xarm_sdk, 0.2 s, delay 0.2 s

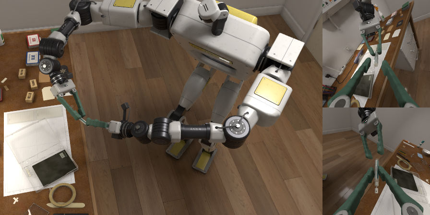R 669 -358 130, 30 83 -47, 92 -12 37, 11. L 675 -281 143, 7 -93 -37, -65 24 -72, 35. Camera 1369 333 1386, -58 -26 -77, -50 86 9
right.set_servo_cartesian([669.0, -358.2, 130.1, 141.7, -52.9, 114.9])
right.set_gripper_position(78)
left.set_servo_cartesian([675.3, -280.6, 143.3, -117.1, -36.1, -158.9])
left.set_gripper_position(239)

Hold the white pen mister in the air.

right.set_servo_cartesian([669.0, -358.2, 130.6, 141.7, -52.9, 115.0])
right.set_gripper_position(2)
left.set_servo_cartesian([675.2, -310.3, 130.4, -116.6, -36.3, -158.2])
left.set_gripper_position(222)
